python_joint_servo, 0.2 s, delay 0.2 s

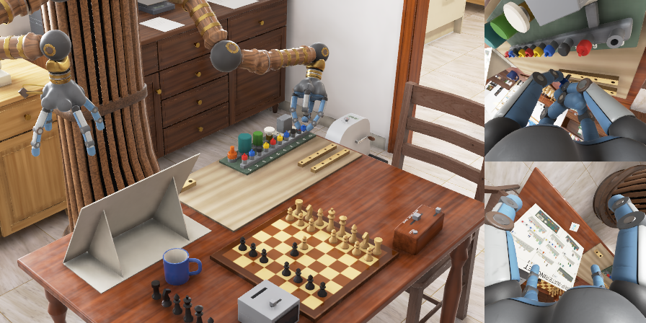R joints 96 78 -90 128 80 -97 -58, 450 -498 1089, 0 0 -100, 0 100 0, 195, tips 0 -110 179, 109 0 179, 0 109 179, -109 0 179. L joints -19 53 102 94 -29 -116 -141, 600 399 855, 27 -58 -77, -35 69 -64, 0, tips 0 -17 153, 18 -1 182, 0 24 112, -18 -1 182. Torso joints 447. Base. Camera 2088 -1455 2042, -61 62 -49, 72 70 -1
right.servo_j([1.673, 1.356, -1.578, 2.242, 1.397, -1.696, -1.012])
right.gripper.move(0.195)
right.move_thumb(0.000, -0.110, 0.179)
right.move_index(0.109, 0.000, 0.179)
right.move_middle(0.000, 0.109, 0.179)
right.move_ring(-0.109, 0.000, 0.179)
left.servo_j([-0.327, 0.927, 1.776, 1.638, -0.501, -2.018, -2.460])
left.gripper.move(0.000)
left.move_thumb(0.000, -0.017, 0.153)
left.move_index(0.018, -0.001, 0.182)
left.move_middle(0.000, 0.024, 0.112)
left.move_ring(-0.018, -0.001, 0.182)
torso.move(0.447)
base.move(0.000, 0.000, 0.000)

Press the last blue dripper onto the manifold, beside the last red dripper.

left.servo_j([0.018, 1.131, 2.016, 1.479, -0.845, -2.022, -2.838])
left.move_thumb(0.000, -0.020, 0.149)
left.move_index(0.013, -0.001, 0.180)
left.move_middle(0.000, 0.026, 0.113)
left.move_ring(-0.013, -0.001, 0.180)
